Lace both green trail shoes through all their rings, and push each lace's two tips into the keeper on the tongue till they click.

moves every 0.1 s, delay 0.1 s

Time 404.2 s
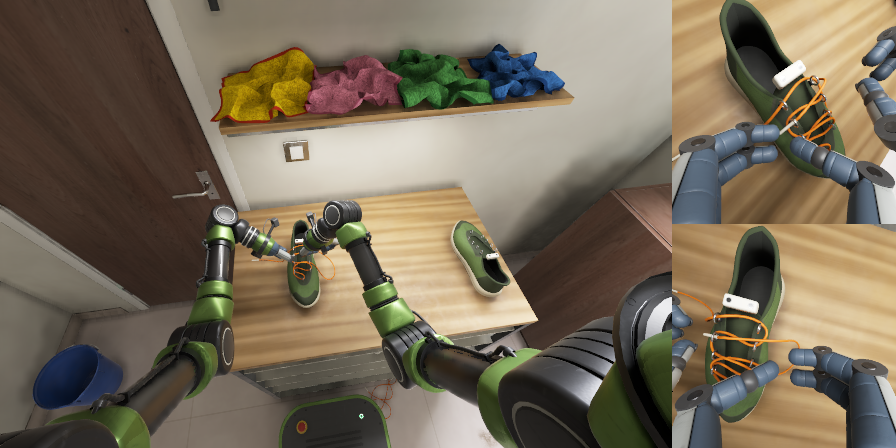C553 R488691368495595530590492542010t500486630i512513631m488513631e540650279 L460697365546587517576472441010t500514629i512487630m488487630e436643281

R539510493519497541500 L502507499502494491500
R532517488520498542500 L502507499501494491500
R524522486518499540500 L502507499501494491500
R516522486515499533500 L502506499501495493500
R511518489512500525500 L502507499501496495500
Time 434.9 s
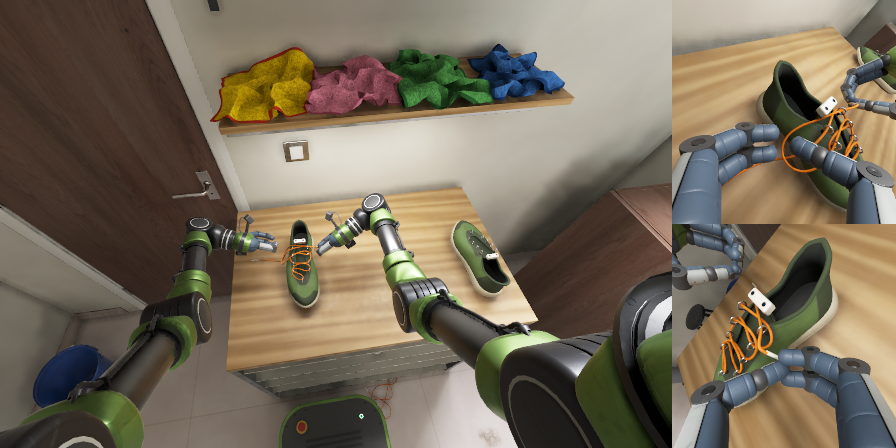C553 R488699373437578504548534581000t500496629i512503632m488503631e544640301 L449697378566564539570466437010t500514629i512487631m488487631e424634291

hold
hold
hold
hold
hold
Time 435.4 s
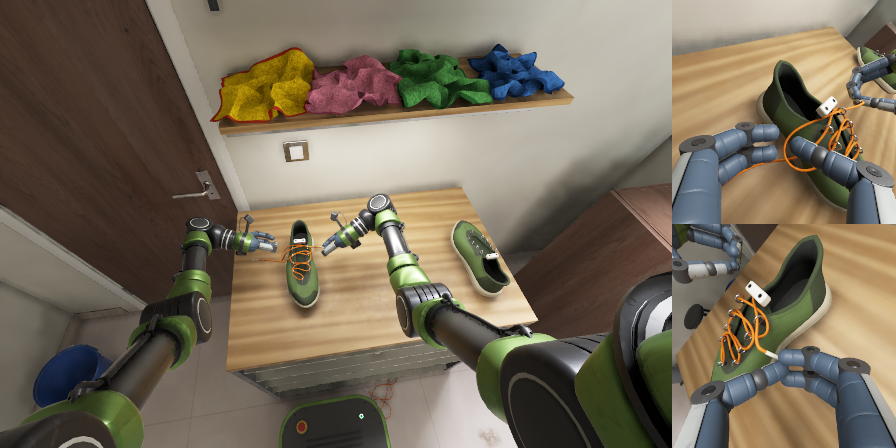C553 R491698373437578505548534581000t500496629i512503632m488503631e546641300 L449697378566564539570466437010t500514629i512487631m488487631e424634291

hold
hold
hold
hold
hold
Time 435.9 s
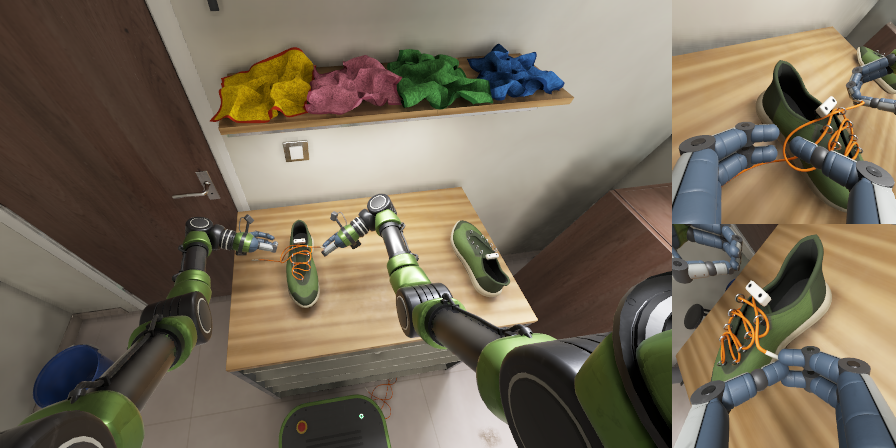C553 R491698373437578505548534581000t500496629i512503632m488503631e546641300 L449697378566564539570466437010t500514629i512487631m488487631e424634291

hold
hold
hold
hold
hold
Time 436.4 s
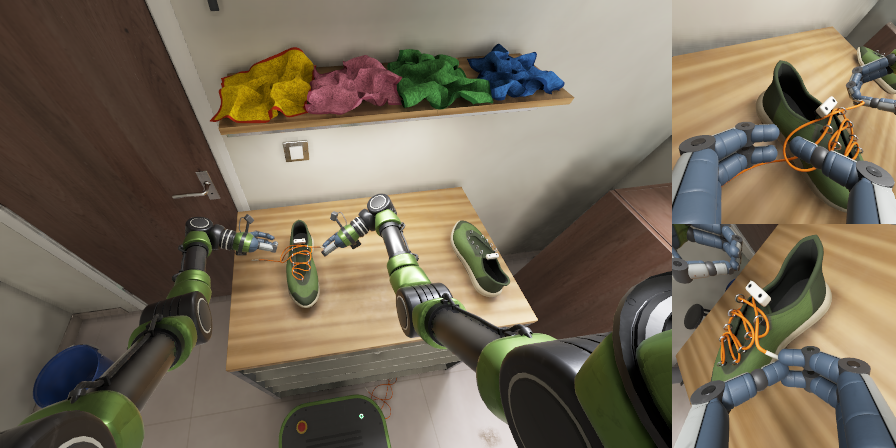C553 R491698373437578505548534581000t500496629i512503632m488503631e546641300 L449697378566564539570466437010t500514629i512487631m488487631e424634291

hold
hold
R509501493497504496500
R518504486493508491500
R532508476489516484500
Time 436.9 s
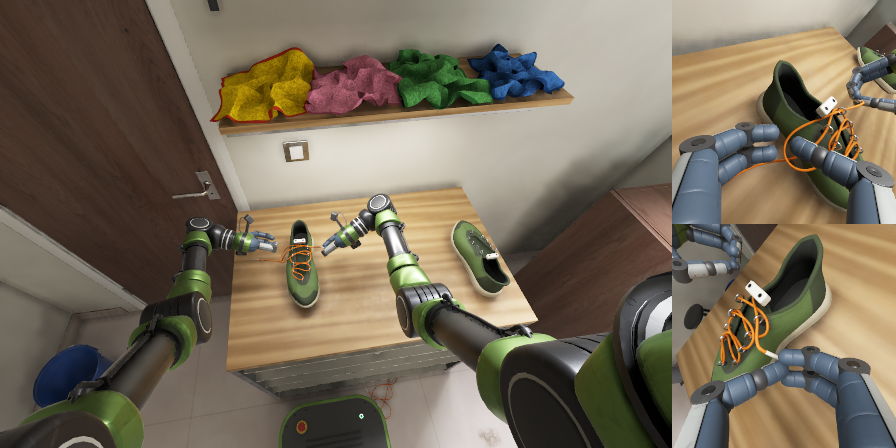C553 R491699372438578505549534580000t500496629i512503632m488503631e546642299 L449697378566564539570466437010t500514629i512487631m488487631e424634291

R544512467485522478500
R554515458484529473500
R560517454484533470500
R561517453487535470500
R557516457490534471500
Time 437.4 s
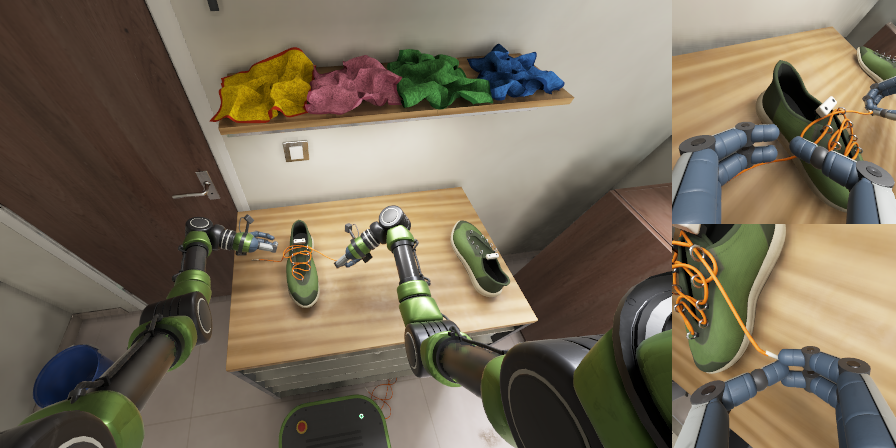C553 R509704360466594503580527554000t500496629i512503632m488503631e550651281 L449697378566564539570466437010t500514629i512487631m488487631e424634291

R547514464493529476500
R534512474496522481500
R515514487498513488500
R496519500
R481526510500502497500
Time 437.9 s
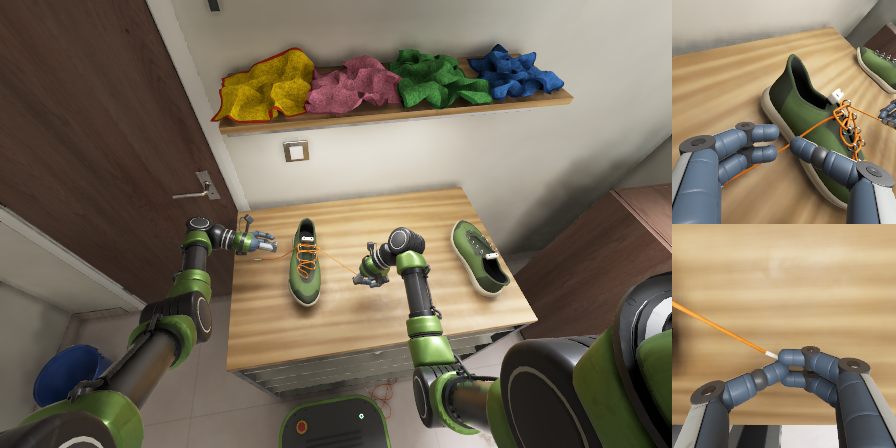C553 R527711347498600501598502518000t500496629i512503632m488503631e551655263 L449697379566564539570466437010t500514629i512487631m488487631e424634292

R474530515
R478530513
R486526507
R494517503
hold
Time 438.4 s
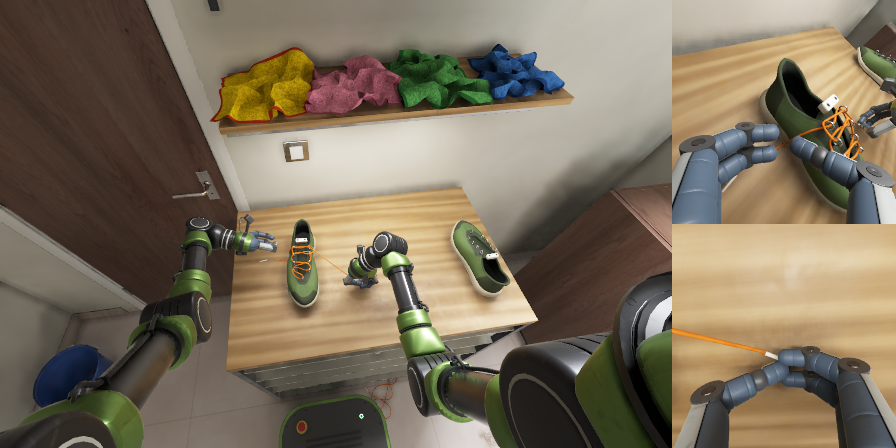C553 R520722351501600500599499516000t500496629i512503632m488503631e550654269 L449697379566564539570466437010t500514629i512487631m488487631e424634291

hold
hold
R500500499
hold
hold
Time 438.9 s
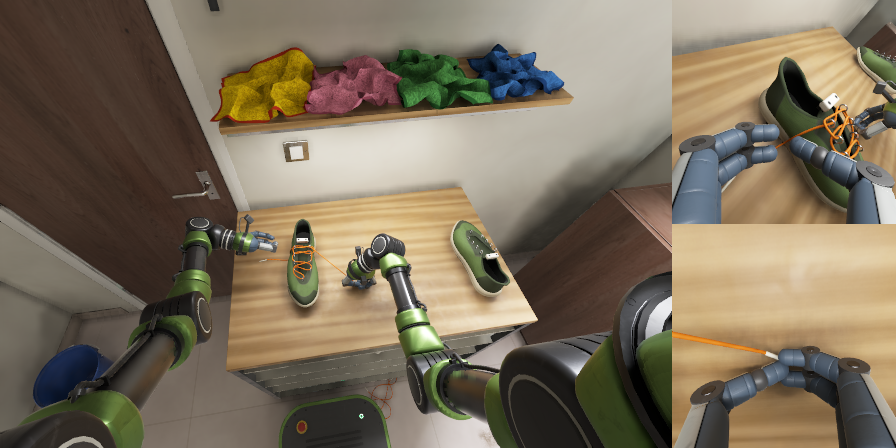C553 R519724352501600500599499516000t500496629i512503632m488503631e549654270 L449697379566564539570466437010t500514629i512487631m488487631e424634292

hold
hold
hold
hold
Rt500503498i500498497m500498498
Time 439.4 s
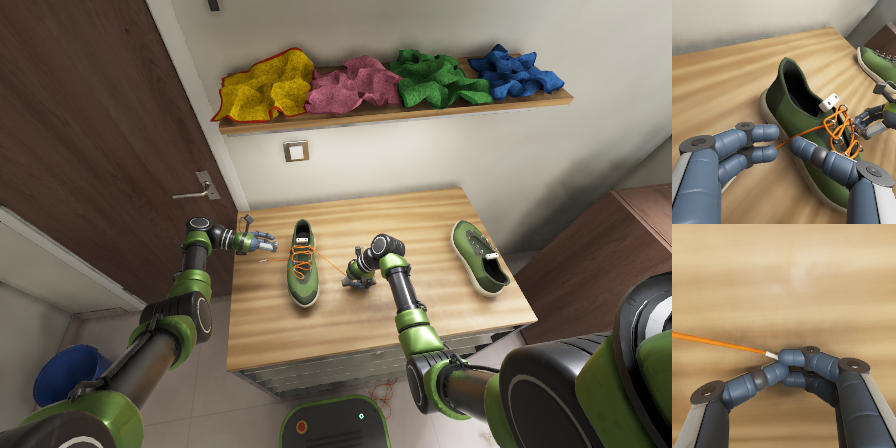C553 R519724352501600500599499516000t500496629i512503632m488503631e549654269 L449697379566564539570466437010t500514629i512487631m488487631e424634292

Rt500496499i500504498m500504499
Rt500490500i500509499m500510500
Rt500489501i500510499m500511500
Rt500491501i500508500
Rt500496500m500504500
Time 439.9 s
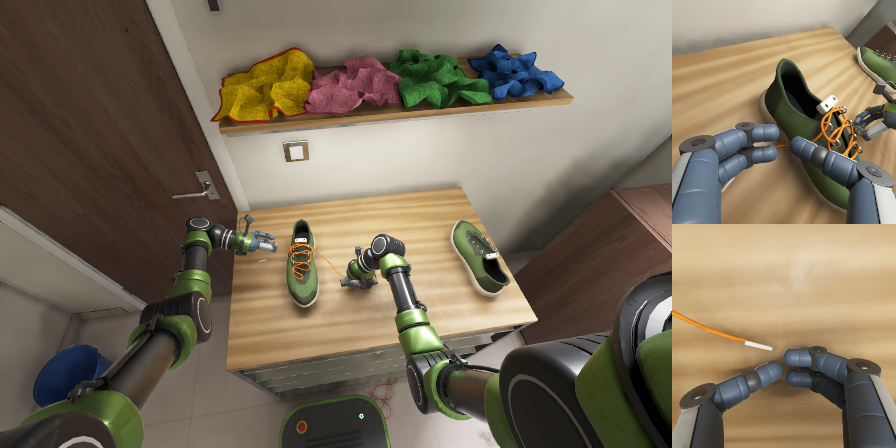C553 R519724352501600500599499516006t500488629i512510630m488511630e549654269 L449697379566564539570466437010t500514629i512487631m488487631e424634292

Rt500499500
hold
hold
hold
R501495499
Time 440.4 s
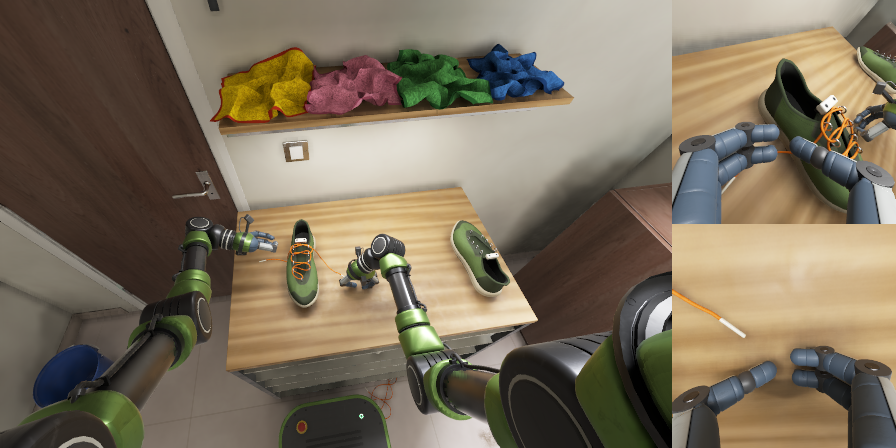C553 R519724352501600500599499516013t500484629i512515630m488515630e549654269 L449697379566564539570466437010t500514629i512487631m488487631e424634292

R501488499499500501500
R499484500499494502500
R497483502499485503500
R494486504500471503500
R491490506501458504500
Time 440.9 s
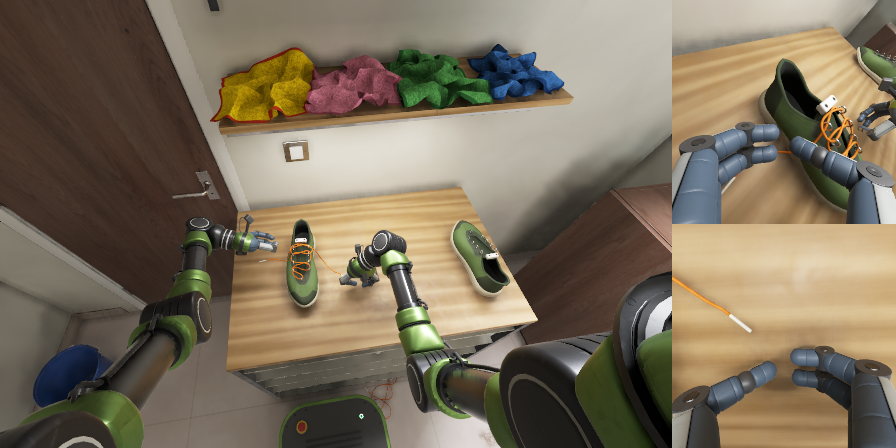C553 R519720352499600500598501522013t500484629i512515630m488515630e549654271 L449697379566564539570466437010t500514629i512487631m488487631e424634292

R489493506506448504500
R488494506512443504500
R487494505519442502500
R487494504525442499500
R487495504527443495500
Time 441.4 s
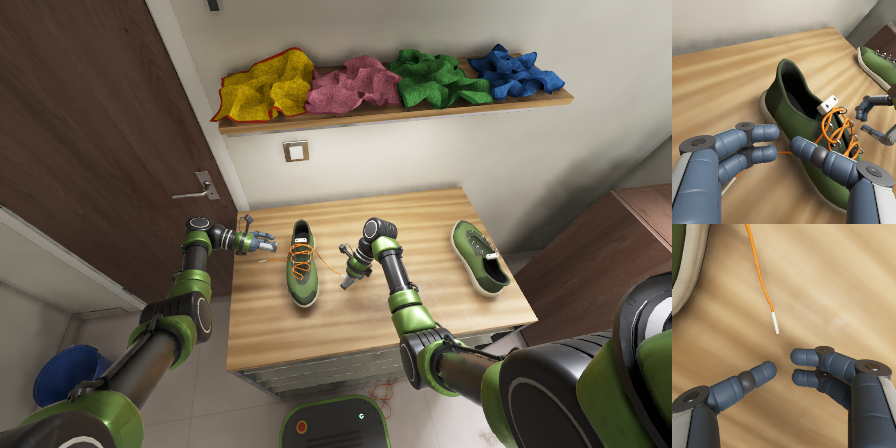C553 R515717355493599509562498578013t500484629i512515630m488515630e547651279 L449697378566564539570466437010t500514629i512487631m488487631e424634291

R486495504526442492500
R486495506522441488500
R486495507518440485500
R485494509512440483500
R485494509507440481500
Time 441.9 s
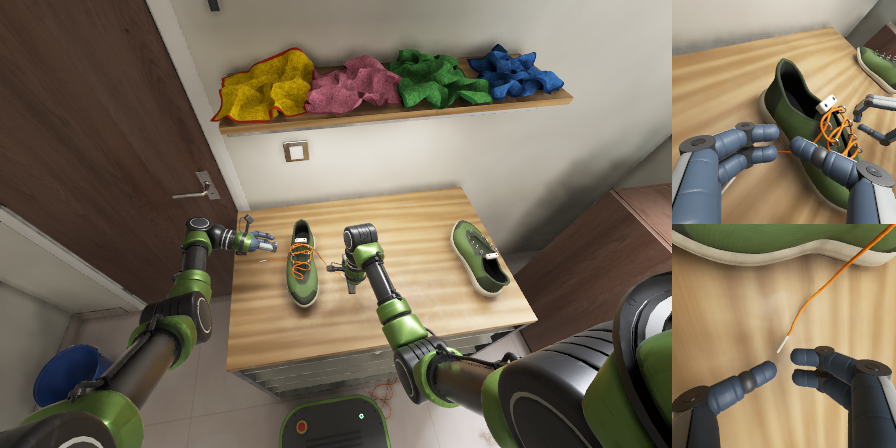C553 R509715358486593533484465592013t500484629i512515630m488515630e544652275 L449697379566564539570466437010t500514629i512487631m488487631e424634292

R486494509500440479500
R486494509494441477500
R487494509488444478500
R487494508485448479500
R490495506484456483500
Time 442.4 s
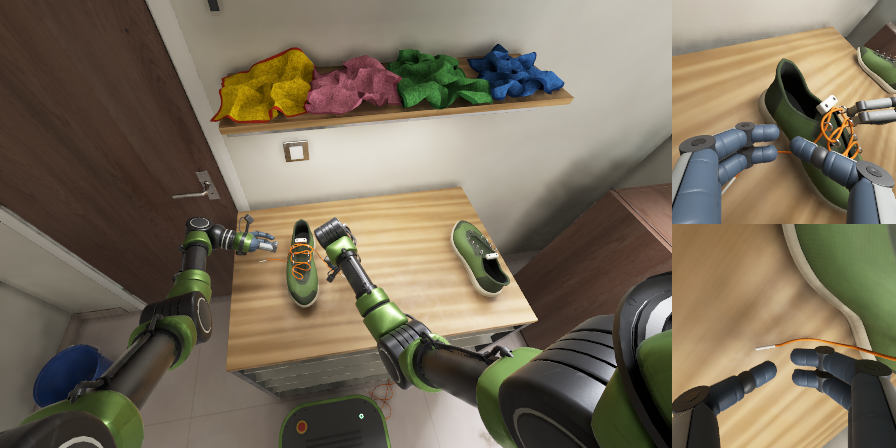C553 R503713362488597521414480547013t500484629i512515630m488515630e535649282 L449697379566564539570466437010t500514629i512487631m488487631e424634292

R492496505486466488500
R496497502490477493500
hold
R500498499
hold
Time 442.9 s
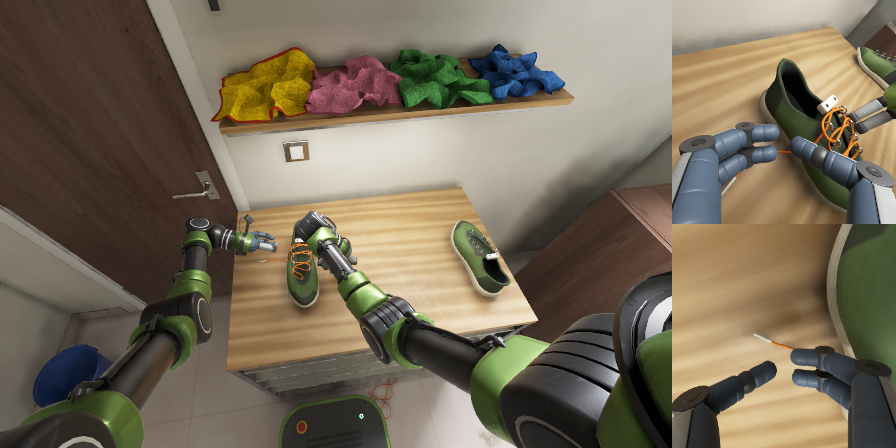C553 R501712364500600500400500505013t500484629i512515630m488515630e528643291 L449697378566564539570466437010t500514629i512487631m488487631e425634291

hold
hold
R504508499500497500500
R508516499500494500500t500503498i500498499m500498499
R512524498500491500500t500503500i500497500m500497500
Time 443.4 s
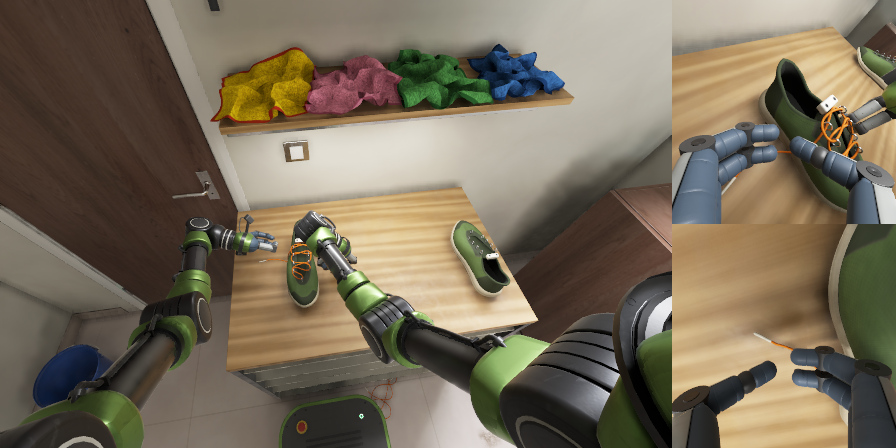C553 R501713364500600500400500502013t500484629i512515630m488515630e527643291 L449697378566564539570466437010t500514629i512487631m488487631e425634291

R513526498500491500500t500504498i500497499m500497499
R510523498501493500500t500507496i500494497m500494497
R506518498t500501500i500499500m500499500
R503514499t500498502m500501501
R502511499i500502502
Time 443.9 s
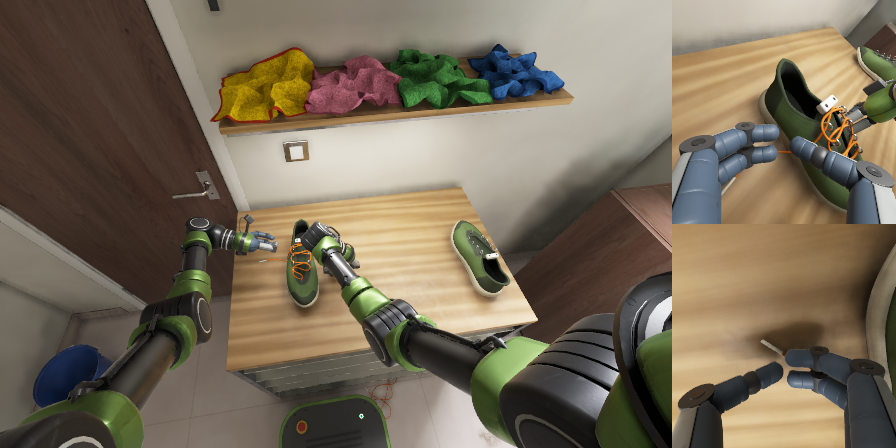C553 R504723364500600500400500492003t500490627i512510629m488510629e529644290 L449697378566564539570466437010t500514629i512487631m488487631e424634291

R501507499500500500500
Rt500499501
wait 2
Rt500499501
hold
Rt500504501i500495500m500496501
hold
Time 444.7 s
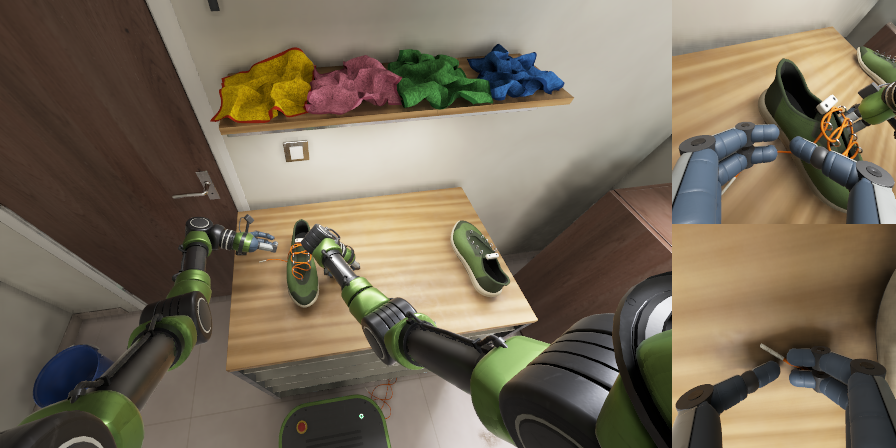C553 R504725364500600500400500492007t500488629i512511630m488512630e529644291 L449697379566564539570466437010t500514629i512487631m488487631e424634292

Rt500504501i500495500m500495500
R500501499t500504501i500495500m500495500
Rt500504501i500495500m500495500
Rt500504501i500495500m500495500
Rt500504501i500495500m500495500
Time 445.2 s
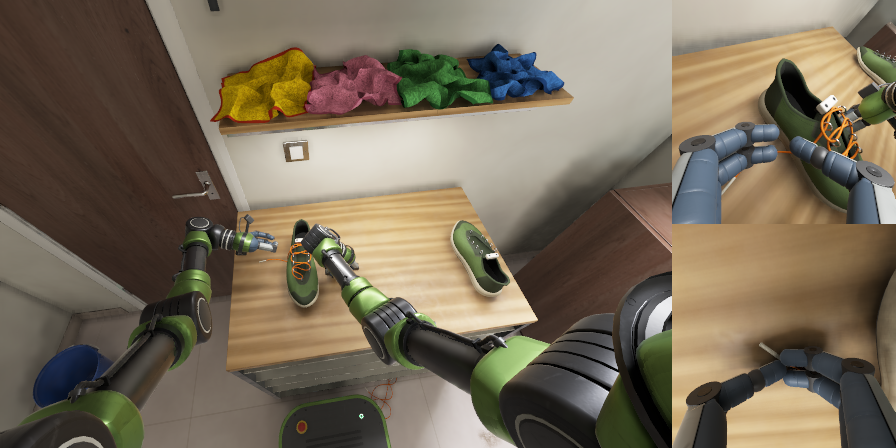C553 R504725364500600500400500492000t500494629i512505631m488505631e528643291 L449697379566564539570466437010t500514629i512487631m488487631e424634292

Rt500502498i500497498m500497498
Rt500508495i500493496m500493496
Rt500512491i500490493m500490493
Rt500513491i500489493m500490493
Rt500511492i500491494
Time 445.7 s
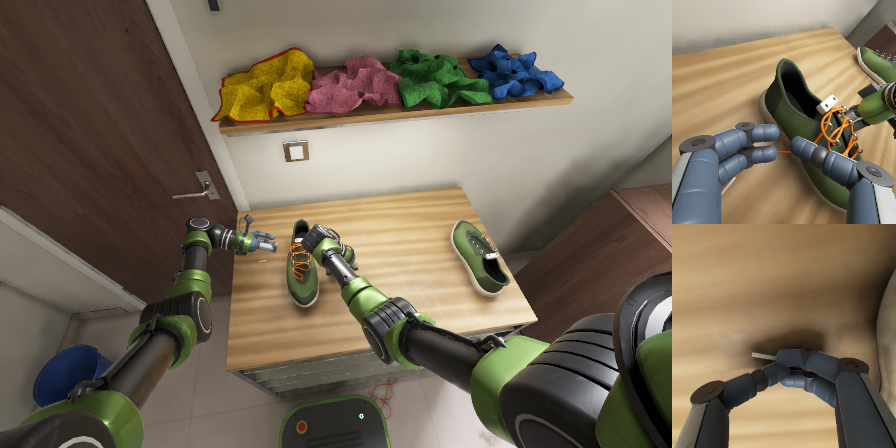C553 R504725364500600500400500492000t500497628i512501630m488502630e528643291 L449697379566564539570466437010t500514629i512487631m488487631e424634292

hold
hold
R501497499t500509494i500492495m500492495
R501493499t500508495i500493496m500493496
R500486500502501503500t500507496i500494496m500494497
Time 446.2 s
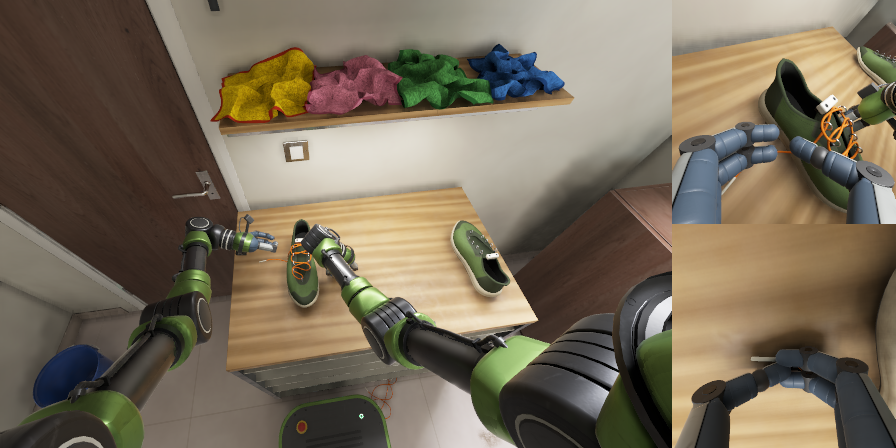C553 R504725364500600500400500492000t500498628i512501630m488502630e529643291 L449697378566564539570466437010t500514629i512487631m488487631e424634291

R497479502504502509500t500504498i500496498m500496498
R494471505508503517500
R491463508512505526500
R488457510515506534500i500496497
R486454511516507538500t500505497m500495497
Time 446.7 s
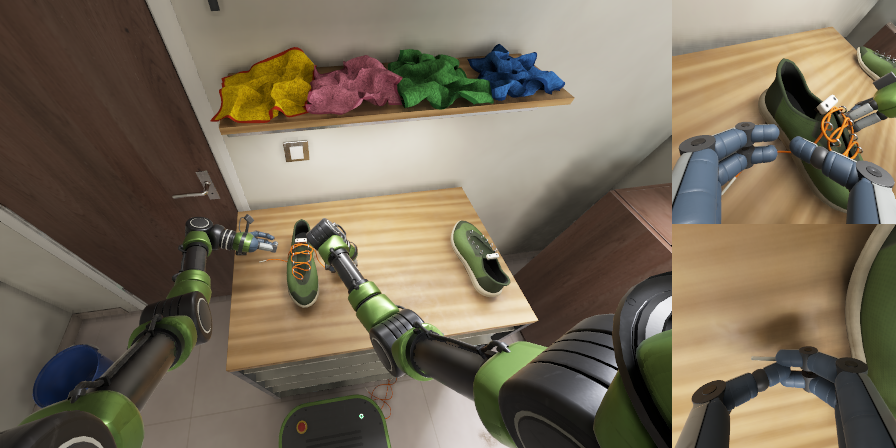C553 R502716365485599508401485495000t500497628i512501631m488502631e534648284 L449697378566564539570466437010t500514629i512487631m488487631e425634291

R485455512516507541500t500506496i500495496m500494496
R484458511515507542500t500507495i500494496m500493496
R484462510515506542500t500509494i500493495m500492495
R484465509514506543500t500510493i500492494m500491494
R484468508513505543500t500511492i500491494m500491494
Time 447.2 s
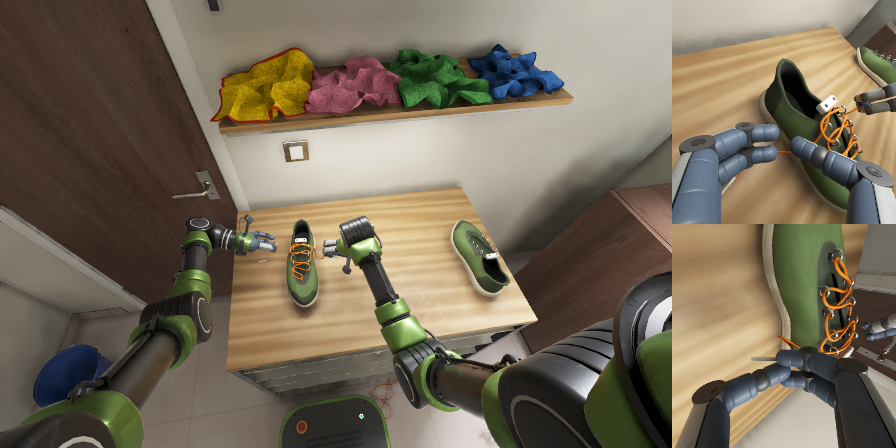C553 R494699371438572530423436495000t500498628i512501631m488502630e545653272 L449697379566564539570466437010t500514629i512487631m488487631e424634292

R484472508513504543500
R484475507513503543500m500491494
R483477508512503543500
R481481509511502540500
R476485512509501534500
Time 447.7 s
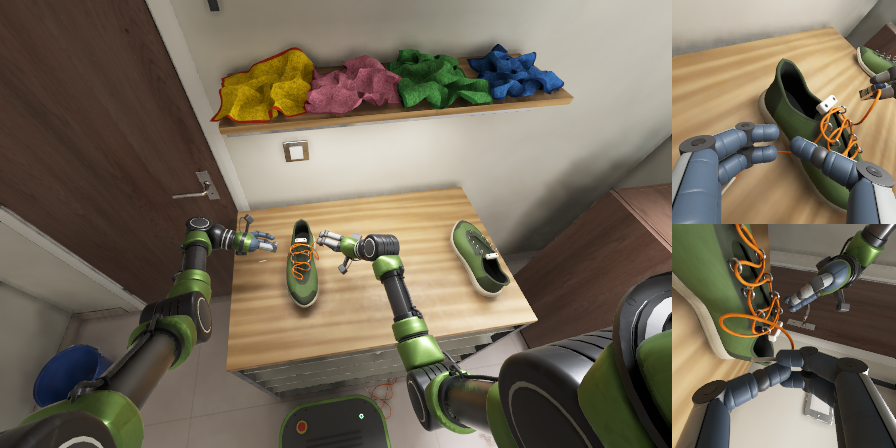C553 R486686375412519543472406483000t500498628i512501631m488501630e549655264 L449697379566564539570466437010t500514629i512487631m488487631e424634292

R473491514507501524500
R471497515504501514500
R476501511
R485501506t500507495i500493495m500494496
Rt500504498i500496497m500496498
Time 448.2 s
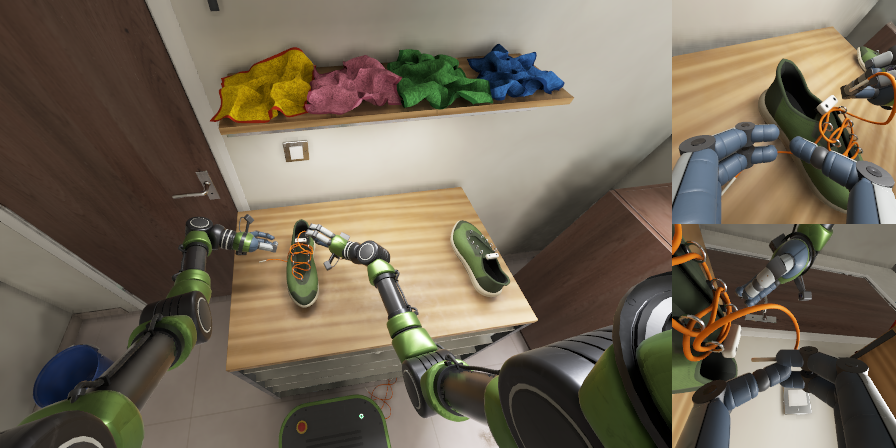C553 R476682381411486544503403475000t500498628i512501631m488501630e547654269 L449697379566564539570466437010t500514629i512487631m488487631e424634292

hold
hold
hold
hold
R499505499500499502500
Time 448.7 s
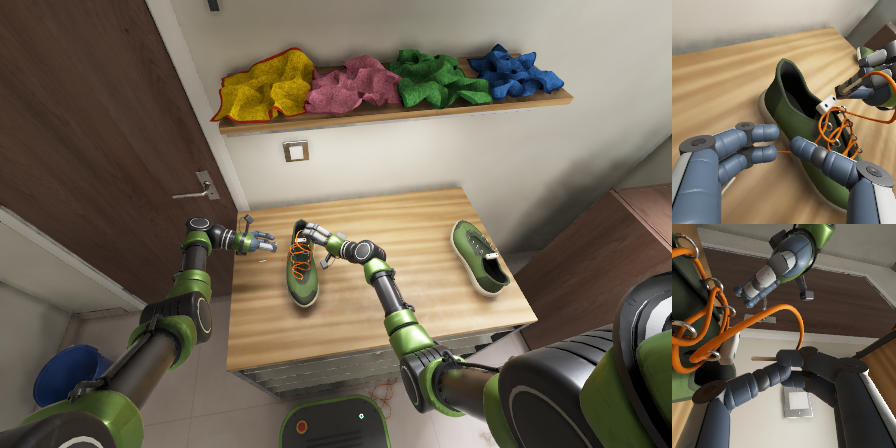C553 R474682381411485544503403475000t500498628i512501631m488502631e547654271 L449697379566564539570466437010t500514629i512487631m488487631e424634292

R499510498499499503500
hold
R500505499
hold
hold
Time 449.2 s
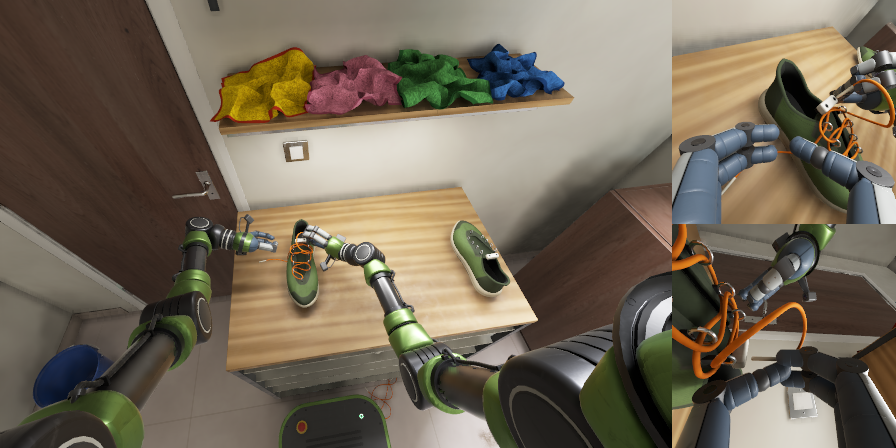C553 R474685381411484544506403476000t500498628i512501631m488502631e546653272 L449697379566564539570466437010t500514629i512487631m488487631e424634292

hold
R501500498502501499500
R502501498
R502501498502501499500
hold
R501501499
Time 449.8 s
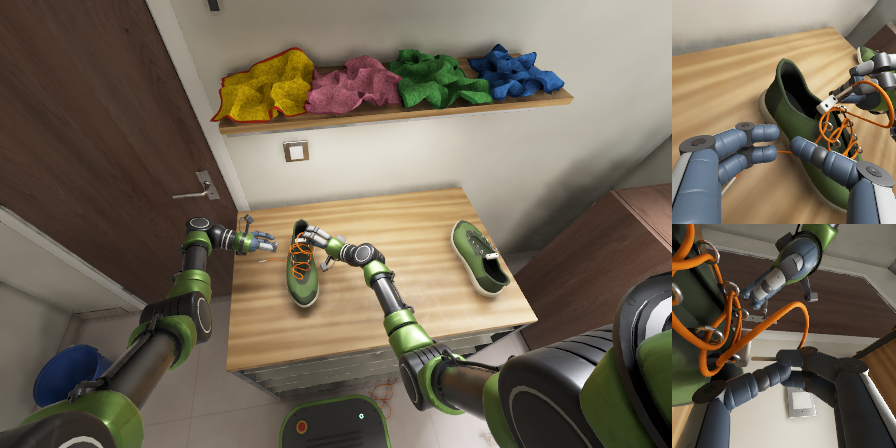C553 R474686381412484544505404474000t500498628i512501631m488502631e546653272 L449697379566564539570466437010t500514629i512487631m488487631e424634292

R500503499
R500504499
R500504499
R501503499
hold
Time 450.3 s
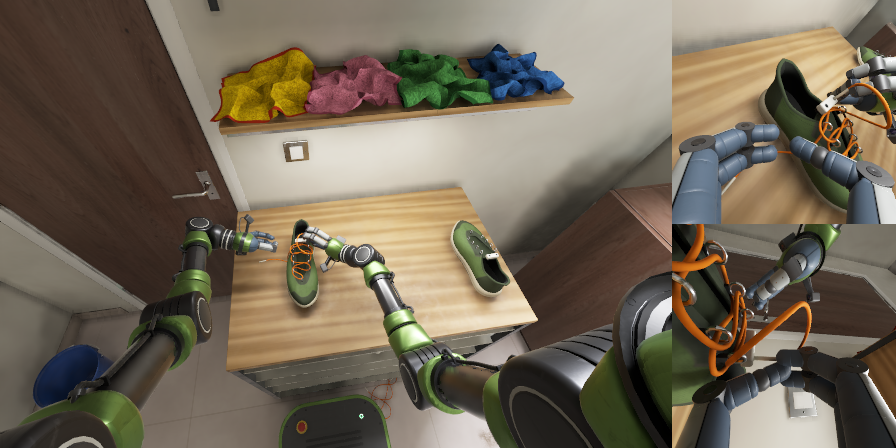C553 R474687381412484544505404473000t500498628i512501631m488502631e546653272 L449697379566564539570466437010t500514629i512487631m488487631e424634292

hold
hold
R500496499t500505496i500494496m500494496
R500491499t500507496m500493496
R500487499t500506496m500494496
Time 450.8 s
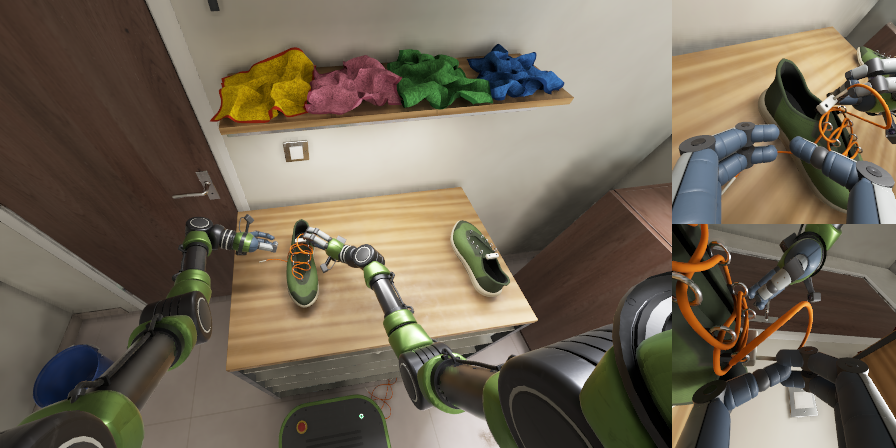C553 R474687381412484544504404474000t500498628i512501631m488502631e546653272 L449697379566564539570466437010t500514629i512487631m488487631e424634292

R501486499t500504497i500496497m500495497
R501490498
hold
hold
hold
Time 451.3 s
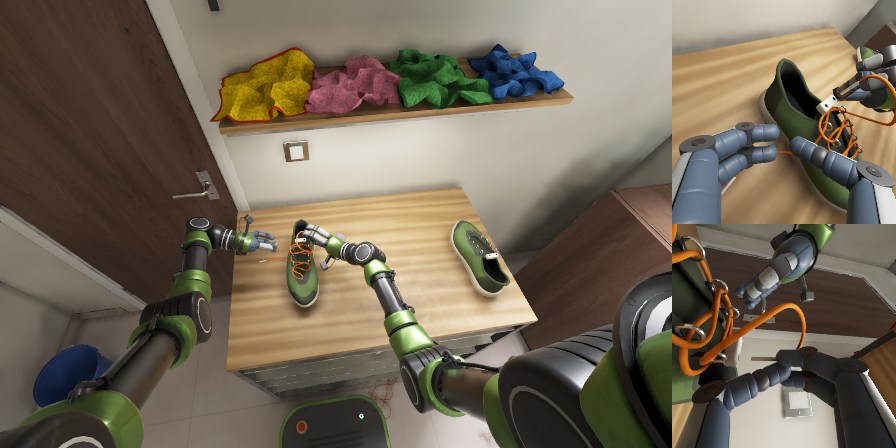C553 R474683381412484544504404473000t500498628i512501631m488502631e547654271 L449697379566564539570466437010t500514629i512487631m488487631e424634292

hold
hold
hold
hold
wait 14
R500503499500500501500
